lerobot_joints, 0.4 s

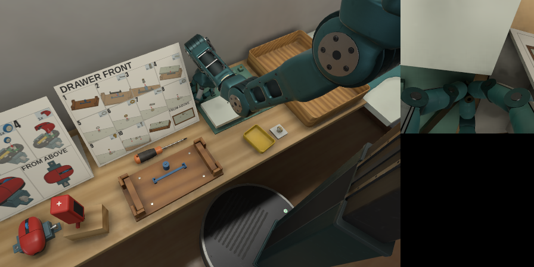R joints 23 24 68 -23 -102 -76, 467 -168 32, 14 24 -96, 64 72 27, 4, tips 0 -9 151, 9 5 152, -10 6 152. Torso joints 720. Base. Camera 103 384 831, 28 -45 -85, -82 -57 3
{"j1.pos": 23.2, "j2.pos": 24.3, "j3.pos": 67.9, "j4.pos": -22.8, "j5.pos": -101.7, "j6.pos": -75.8, "grip.pos": 3, "thumb_x.pos": 0.0, "thumb_y.pos": -9.3, "thumb_z.pos": 151.2, "index_x.pos": 8.7, "index_y.pos": 5.0, "index_z.pos": 151.6, "middle_x.pos": -9.6, "middle_y.pos": 5.6, "middle_z.pos": 152.0, "t1.pos": 720.3, "forward.pos": 0.0, "left.pos": 0.0, "turn_left.pos": 0.0}

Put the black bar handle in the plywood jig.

{"j1.pos": 21.0, "j2.pos": 15.2, "j3.pos": 93.0, "j4.pos": -28.2, "j5.pos": -109.4, "j6.pos": -81.3, "grip.pos": 9, "thumb_x.pos": 0.0, "thumb_y.pos": 9.1, "thumb_z.pos": 139.3, "index_x.pos": -15.4, "index_y.pos": -8.5, "index_z.pos": 132.5, "middle_x.pos": 15.0, "middle_y.pos": -9.3, "middle_z.pos": 132.6, "t1.pos": 720.3, "forward.pos": 0.1, "left.pos": 0.0, "turn_left.pos": 0.0}
